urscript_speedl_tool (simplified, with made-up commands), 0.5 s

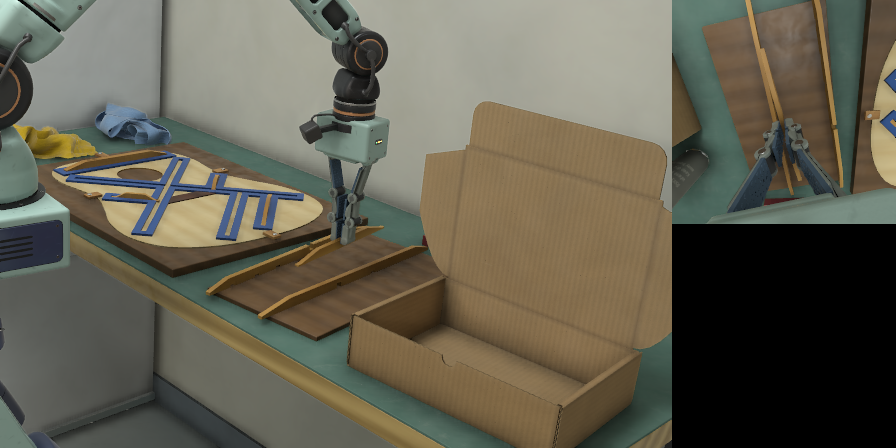R 58 544 1464, 0 100 0, -82 0 58, 6. Base. Camera 633, 3 34 94, 100 -8 0

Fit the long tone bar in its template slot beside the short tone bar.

speedl(in_tool([-0.058, 0.207, -0.003, 0.00, -0.01, -0.42]), a=5)
rq_move(255)
set_base([0.000, 0.000, 0.000])
